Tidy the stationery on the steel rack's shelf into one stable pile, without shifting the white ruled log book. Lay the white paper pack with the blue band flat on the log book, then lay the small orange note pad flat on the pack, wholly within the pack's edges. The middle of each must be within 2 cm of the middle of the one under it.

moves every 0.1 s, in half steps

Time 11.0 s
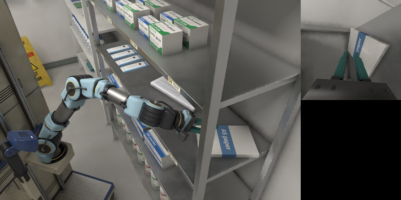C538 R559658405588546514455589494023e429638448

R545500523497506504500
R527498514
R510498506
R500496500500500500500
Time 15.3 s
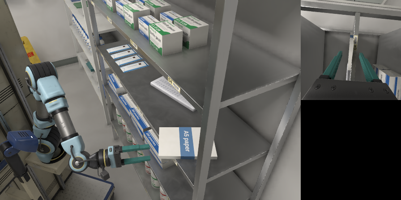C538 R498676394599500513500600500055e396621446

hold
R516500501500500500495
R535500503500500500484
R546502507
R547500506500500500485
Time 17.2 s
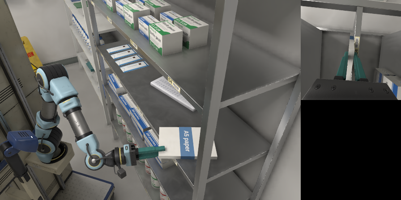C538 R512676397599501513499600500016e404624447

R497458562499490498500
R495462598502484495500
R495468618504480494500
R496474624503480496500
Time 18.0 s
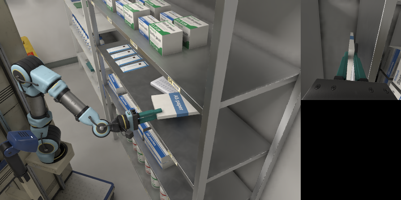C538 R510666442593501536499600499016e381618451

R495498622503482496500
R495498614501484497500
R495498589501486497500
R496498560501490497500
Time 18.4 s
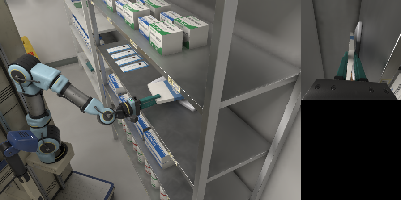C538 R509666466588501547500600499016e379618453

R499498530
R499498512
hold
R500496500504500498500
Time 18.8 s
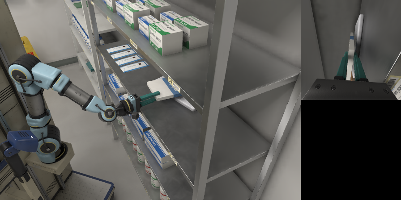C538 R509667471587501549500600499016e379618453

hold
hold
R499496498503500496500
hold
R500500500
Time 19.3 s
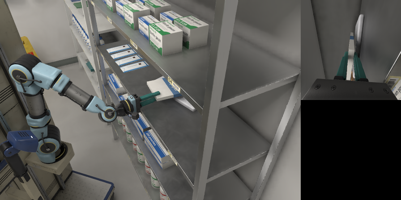C538 R509666470587500549500600500016e379618453

R500506500
R500512500
R499514498
R499510498500500500510
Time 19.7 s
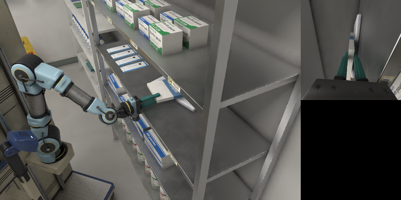C538 R509669470587500549500600500016e381618454

R499502498500500500508
R500500500
hold
hold
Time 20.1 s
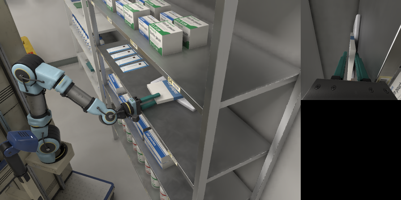C538 R509670470587500549500600500024e382618454

hold
hold
R488500495
R476498487
R466496481
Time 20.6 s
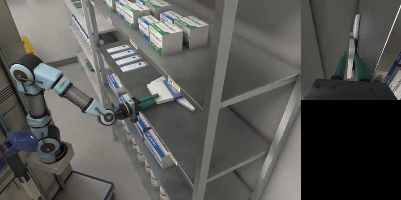C538 R507670469587500549500600500024e380618453

R462494481499500503500
R471478494492498515500
R483464511486498527500
R485470534487500520500
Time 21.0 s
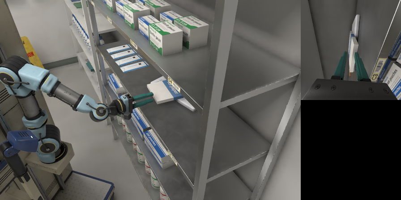C538 R501666468586511549490599495024e367617449

R483488555
R483498557499500503500
R487500542
R493500521
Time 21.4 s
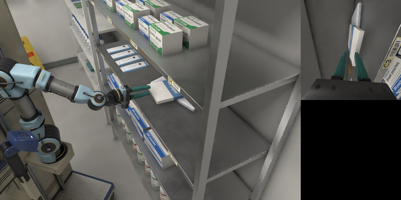C538 R497664479586516549486599492024e361618447

R497500508
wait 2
R500498500
hold
R503498501
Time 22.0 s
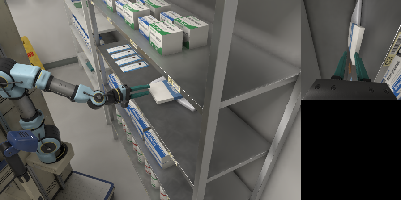C538 R497664480586516549486599492024e360618447

R516498506
R529500510
R540502514
R543500515
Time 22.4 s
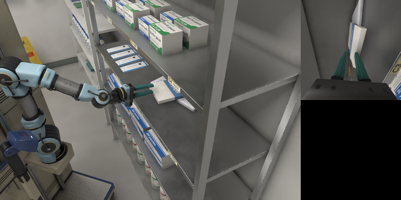C538 R503664482586516549486599492023e366617449

R541500516
R535500512
R521500507
R510500502
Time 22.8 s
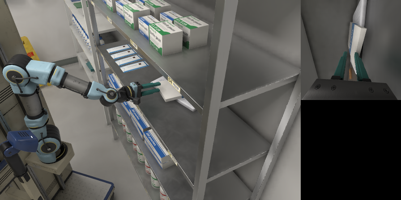C538 R510664484586516549486599492023e373617452

hold
hold
hold
R490496498
R481490498496498497500
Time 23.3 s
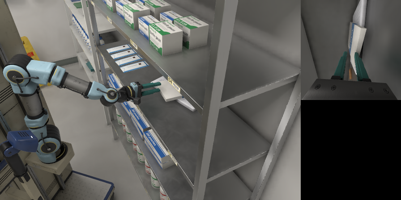C538 R509664484586516549486599492024e373617452

R481474516489488487500
R485462538481476480500
R491460555476468474500
R495462563473464471500
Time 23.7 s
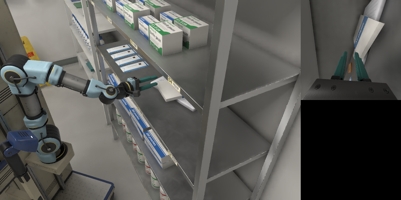C538 R506658490581512557498598481024e372617452

R499472567470462470500
R500480569468462471508
R503488570469464473500
R505492569469464473516
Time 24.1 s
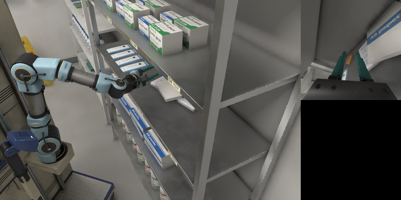C538 R506653506563512577530587461032e381618456

R507500568469462473500
R507504568469462473515
R509508569471464472500
R509510569470464470516
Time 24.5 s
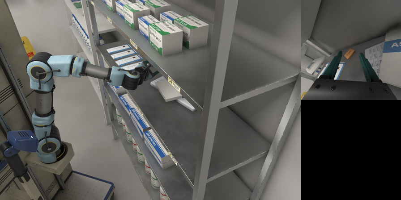C538 R508654522543521588558567455055e393621462

R508514567470464470500
R507516568473464471516
R507522570474462470500
R509524569473462468500
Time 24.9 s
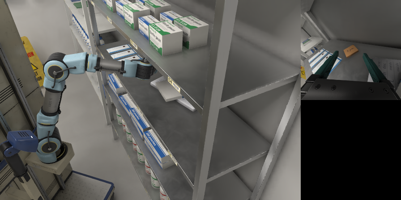C538 R510658537525533591583542462080e405625469

R511526568473462468500
R509526569474464470500
R508528567476464469500
R508526563479466470500
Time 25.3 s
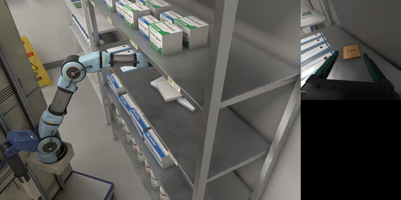C538 R512664552509547588597514482080e418634478

R508520547484476477500
R503512530490484485500
R502504513496492491500
R501502506498496496500
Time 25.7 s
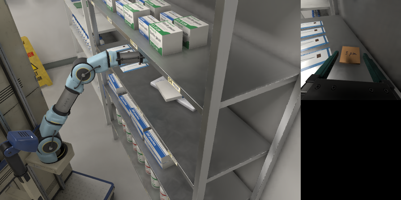C538 R513668559504554584600501495080e424639483

hold
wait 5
R499498498
hold
hold
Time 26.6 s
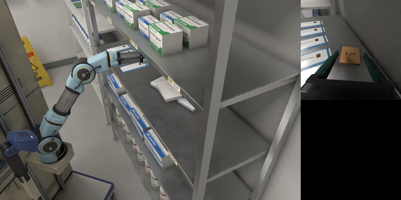C538 R513668559503554584600500496080e424639483

R499498498
R500500500
R499512516499502498500
R500524531
R498526528500502500500
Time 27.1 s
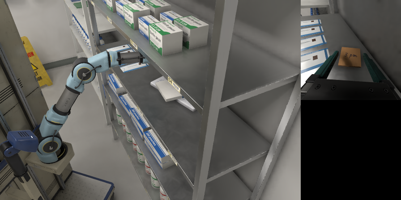C538 R513671563504555584600500495080e424640484

R499522512
R500516504
R499516503
hold
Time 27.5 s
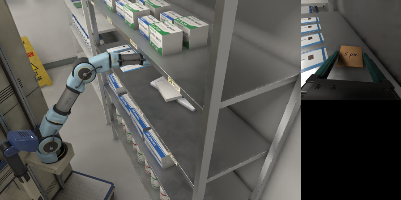C538 R513676565505554584600500495080e424640485

R498500501
hold
R500498500500500500490
hold
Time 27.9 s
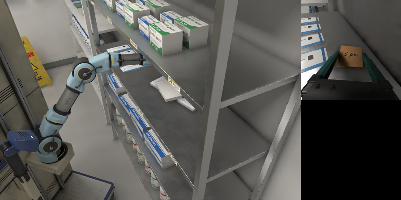C538 R513676565505554584600500495075e424640486

hold
hold
hold
R499498498500500500490
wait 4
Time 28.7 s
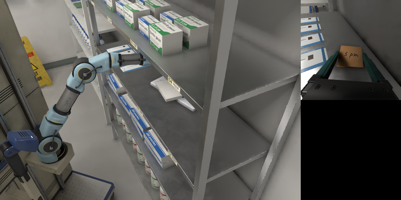C538 R513676565505554584600500495075e424640486

R502482495500504500500
R506468486500508500500
R517464458499522498500
R531470431500538500500
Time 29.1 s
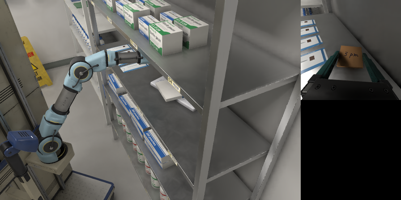C538 R516670559515555583598500483075e421637484

R537470413500546500500
R539472403500552500500
R538474395497554499500
R536476391497554499500
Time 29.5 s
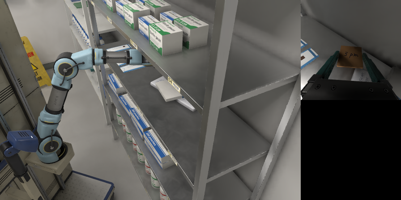C538 R525664537545555571585500447075e409629478

R536478387497554499500
R532482384500552500500
R530488383500552500500
R527492382498550501500
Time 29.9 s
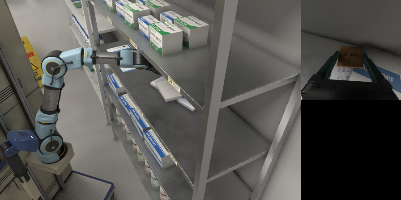C538 R532661512568554549558500418075e400624473

R523498388497546499500
R518502400499540498500
R512504425500530500500
R508502452498518501500
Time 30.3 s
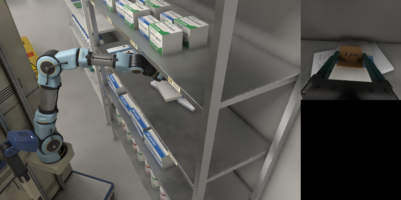C538 R536662493579554530535500406075e396623472

R504502476498510501500
R500500491
hold
hold
hold
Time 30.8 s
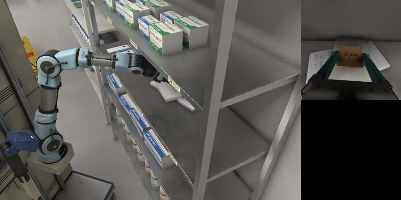C538 R536662491579555527532500405075e396623472

R500506500
R499514498
R499518498
R500516500500500500510
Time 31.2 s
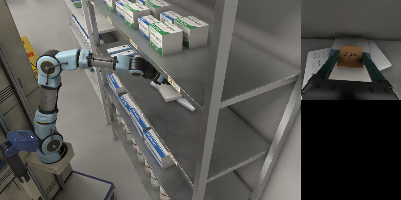C538 R536665491579555527532500405075e396623472

R498510501
hold
hold
hold
R492484497
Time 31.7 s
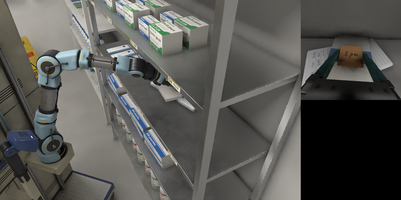C538 R536666491579555527532500405080e396623472

R480468490
R461462466
R444468440
R433472426
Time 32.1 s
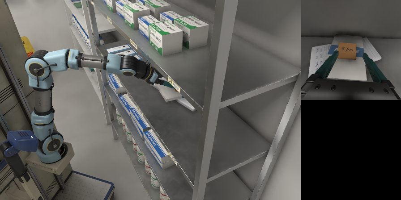C538 R526659482579555527532500405080e388620465

R427476420
R430478421
R436480424
R452486443
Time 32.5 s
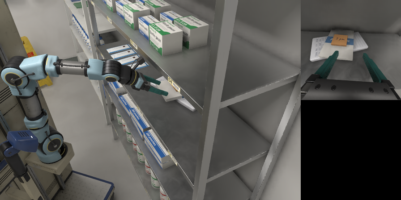C538 R512654465580554527532500405080e373618449

R468492462
R482496482e485500492
Re494500505
R499498498
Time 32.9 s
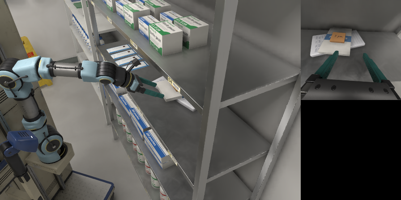C538 R509654462579555527532500405080e369618445

hold
hold
R500500500
hold
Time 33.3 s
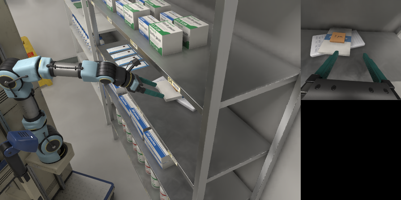C538 R509654462579555527532500405080e369618445

hold
hold
hold
hold
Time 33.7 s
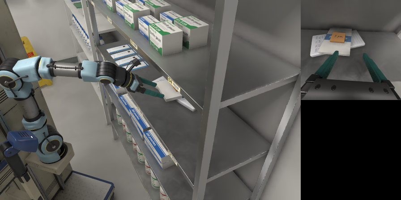C538 R509654462579555527532500405080e369618445

done
